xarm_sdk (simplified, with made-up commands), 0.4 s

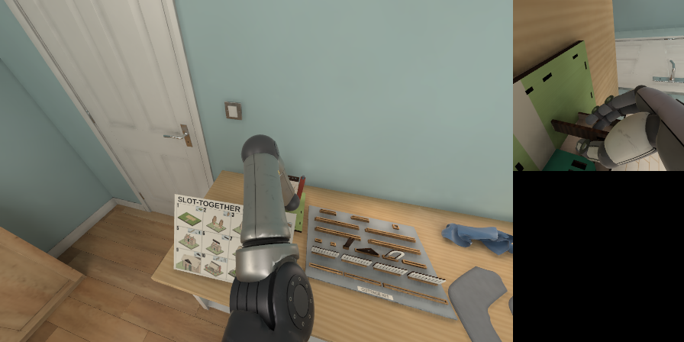R 158 -608 66, -1 -56 -83, 100 -4 2, 18, tips 13 24 104, 19 54 106, 5 54 105, -8 34 55. Base. Head -75 40. Camera 72 -85 712, 20 -74 -64, -96 -27 0
arm.set_servo_cartesian([157.9, -607.9, 66.0, 178.9, 34.2, 87.1])
arm.set_gripper_position(186)
arm.move_thumb(12.7, 24.0, 104.3)
arm.move_index(19.5, 54.2, 105.6)
arm.move_middle(5.2, 54.2, 105.5)
arm.move_ring(-8.4, 33.6, 55.2)
base.move(0.0, 0.0, 0.0)
head.move(-74.5, 40.0)

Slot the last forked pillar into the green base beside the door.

arm.set_servo_cartesian([157.6, -607.8, 108.4, 178.9, 34.2, 87.1])
arm.set_gripper_position(193)
arm.move_thumb(12.8, 23.9, 104.3)
arm.move_index(19.4, 54.3, 105.6)
arm.move_middle(4.6, 54.3, 105.6)
arm.move_ring(-8.4, 34.3, 54.7)
base.move(0.2, 0.0, 0.0)
head.move(-74.4, 40.0)
